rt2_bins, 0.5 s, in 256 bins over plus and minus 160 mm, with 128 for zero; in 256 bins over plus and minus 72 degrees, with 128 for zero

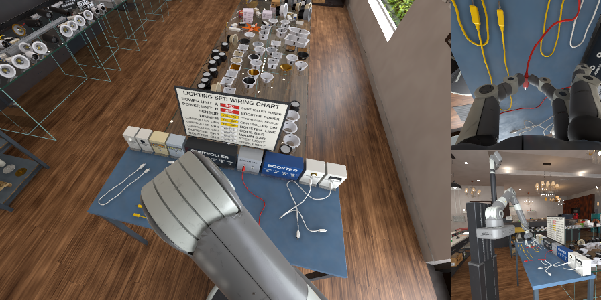R 183 496 93, 23 11 -97, 80 55 25, 5, tips 0 -15 175, 30 103 173, 0 14 177, -30 95 176. Base. Head 48 54. Camera -12 211 969, 39 44 -81, 75 -67 0

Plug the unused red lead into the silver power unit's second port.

0 186 96 135 136 118 187 255 128 128 128 128 128 128 128 128 128 128 128 128 128 128 128 128 128
